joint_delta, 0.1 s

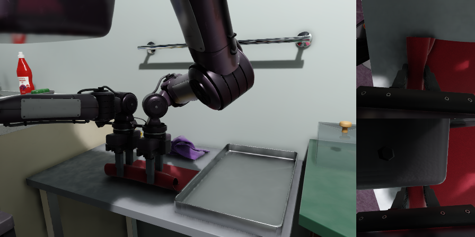R joints 30 8 -55 68 -82 -56 39, 373 -8 755, -11 1 -99, 99 -3 -11, 32. L joints -5 1 -22 91 9 -91 -80, 377 102 755, -10 1 -99, 99 -3 -10, 31. Torso joints 811. Base. Camera -218 -392 1104, 86 44 -25, 44 -90 -4

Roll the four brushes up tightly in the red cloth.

R612514343476505679584497 L521483516478494454490497 B500500500
